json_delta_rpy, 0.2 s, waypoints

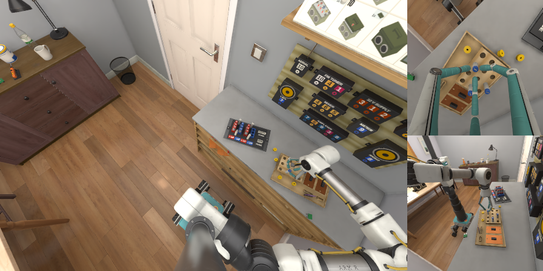R 528 -245 89, 0 0 -100, 96 28 0, 27, tips 0 -20 200, 17 10 199, -18 10 200. Base. Camera 49 29 1045, 31 26 -91, 63 -77 -1

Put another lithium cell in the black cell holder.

{"arm": {"position": {"x": -0.1, "y": 0.6, "z": -21.2}, "grip": 0.15, "thumb": {"thumb_x": 0.0, "thumb_y": -0.2, "thumb_z": 0.0}, "index": {"index_x": -0.8, "index_y": -0.5, "index_z": -0.1}, "middle": {"middle_x": 0.0, "middle_y": 0.1, "middle_z": -0.1}}, "base": {"forward": -0.1, "left": -0.2, "turn_left": 0.0}}
